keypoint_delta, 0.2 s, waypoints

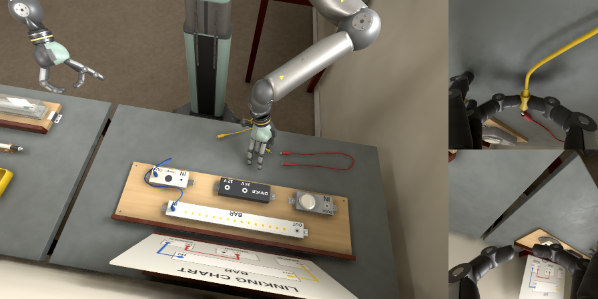R -463 659 540, 24 84 -49, 82 10 57, 22, tips 0 -21 129, 23 103 129, 0 19 131, -23 103 129. L 216 842 431, 26 92 -29, 63 7 77, 6, tips 0 14 129, 23 -77 145, 0 -9 131, -23 -78 145. Base. Camera 1722, 6 89 46, 100 -6 0

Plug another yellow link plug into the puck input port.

R500500500496500498504500503t500500500i500500500m500500500r500500500 L501503497489499484492500497t500490493i500499500m500517488r500500500 B500500500
